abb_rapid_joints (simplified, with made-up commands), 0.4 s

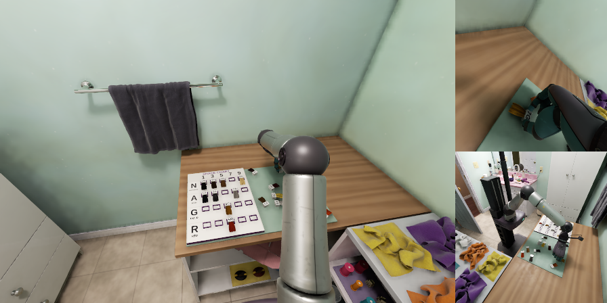R joints 9 47 5 69 -46 62 97, 660 -171 30, 0 0 -100, 15 -99 0, 9, tips 15 29 124, 15 62 125, 7 44 69, -10 40 61, -21 39 56. Torso joints 519. Base. Camera 29 147 639, 79 -6 -61, -7 -100 0
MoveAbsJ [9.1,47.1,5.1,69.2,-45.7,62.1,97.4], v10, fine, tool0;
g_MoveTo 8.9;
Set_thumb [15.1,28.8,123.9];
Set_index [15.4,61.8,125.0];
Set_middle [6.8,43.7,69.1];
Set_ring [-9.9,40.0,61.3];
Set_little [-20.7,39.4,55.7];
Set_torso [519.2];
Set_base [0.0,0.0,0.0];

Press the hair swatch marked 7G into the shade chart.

MoveAbsJ [12.6,36.7,10.4,79.0,-48.2,54.8,85.7], v150, fine, tool0;
g_MoveTo 0.0;
Set_thumb [16.2,42.7,120.1];
Set_index [17.4,48.1,120.7];
Set_middle [6.8,43.7,65.8];
Set_ring [-9.9,40.5,58.1];
Set_little [-20.8,39.4,52.9];
